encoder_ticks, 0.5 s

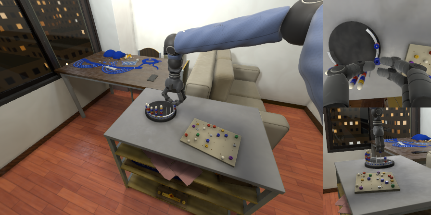R joints 112 15 -116 87 -71 21 -84, 838 -2 120, 1 -1 -100, -40 -91 0, 6, tips 0 -16 158, 15 15 160, -15 10 158. Torso joints 554. Base. Camera 143 5 622, 78 7 -62, 9 -100 0
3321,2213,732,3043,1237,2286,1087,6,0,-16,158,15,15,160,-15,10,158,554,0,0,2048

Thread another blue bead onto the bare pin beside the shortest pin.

3302,2213,727,3042,1248,2268,1089,0,0,-12,156,15,8,156,-15,11,158,554,0,0,2048
